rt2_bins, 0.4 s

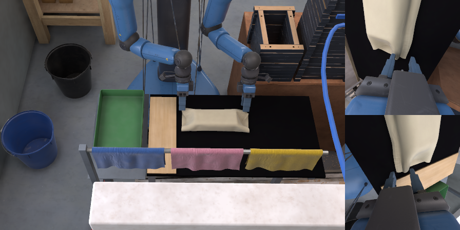R 369 40 37, 43 0 -90, 90 -1 43, 40. L 372 322 36, 42 -1 -91, -91 1 -42, 40. Base. Camera 1361 -18 1542, -53 1 -85, 0 100 1

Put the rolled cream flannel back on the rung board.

0 128 128 129 128 128 128 147 128 128 129 128 128 128 146 128 128 128
